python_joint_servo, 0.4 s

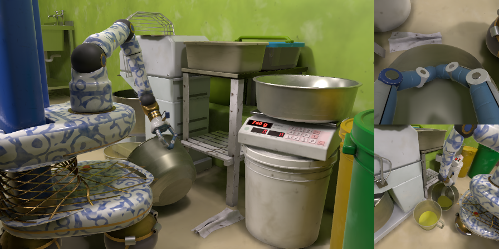R joints -40 67 -15 109 -37 38 -81, 403 0 307, -4 -69 -72, -85 40 -34, 0, tips 0 -7 141, 7 1 142, -8 3 147. Torso joints 136. Camera -414 -1027 769, 64 72 -26, 75 -66 1
arm.servo_j([-0.697, 1.161, -0.263, 1.900, -0.641, 0.659, -1.415])
arm.gripper.move(0.000)
arm.move_thumb(0.000, -0.007, 0.141)
arm.move_index(0.007, 0.001, 0.142)
arm.move_middle(-0.008, 0.003, 0.147)
torso.move(0.136)

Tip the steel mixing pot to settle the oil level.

arm.servo_j([-0.688, 1.085, -0.266, 1.958, -0.650, 0.649, -1.433])
arm.gripper.move(0.011)
arm.move_thumb(0.000, 0.003, 0.135)
arm.move_index(-0.012, -0.008, 0.128)
arm.move_middle(0.020, -0.011, 0.123)
